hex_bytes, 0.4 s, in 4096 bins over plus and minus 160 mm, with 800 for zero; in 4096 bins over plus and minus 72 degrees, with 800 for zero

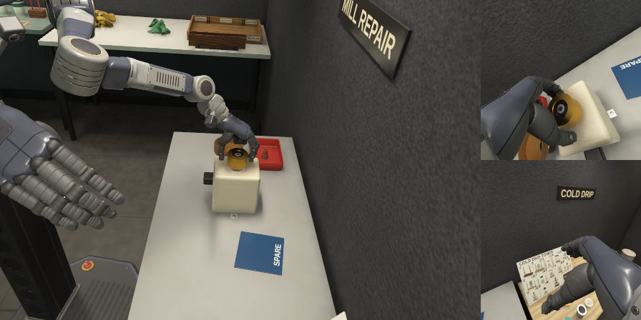R -159 298 330, 60 78 16, 58 -28 -77, 96, tips 15 -12 123, 21 106 124, 4 106 125, -13 107 122, -28 104 102. L 31 614 835, -1 100 -1, -99 -1 -12, 72, tips 15 -3 125, 24 -90 126, 6 -90 126, -10 -40 66, -21 -39 59. Base. Camera 800, 4 60 80, 100 -7 0

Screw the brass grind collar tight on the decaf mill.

8048008038008008000008008008008008008008008008008008008008008008008098018037FE8055DE410800800800800800800800800800800800800800800800800800800
